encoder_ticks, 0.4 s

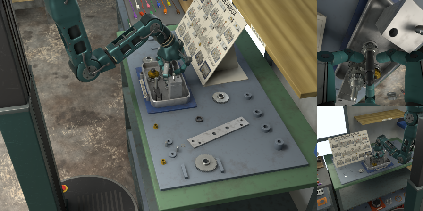R joints -18 1 114 -10 -77 -165, 431 95 944, 0 1 -100, -100 -4 0, 28, tips 0 -23 136, 19 11 136, -19 11 136. Torso joints 800. Base. Camera 151 -1169 1941, 14 73 -66, 98 -19 -1
1845,2063,3348,1934,1175,170,28,0,-23,136,19,11,136,-19,11,136,800,0,0,2048

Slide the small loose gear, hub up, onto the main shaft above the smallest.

1840,2105,3429,1932,1052,154,45,0,-31,136,26,15,136,-26,15,136,800,0,0,2048
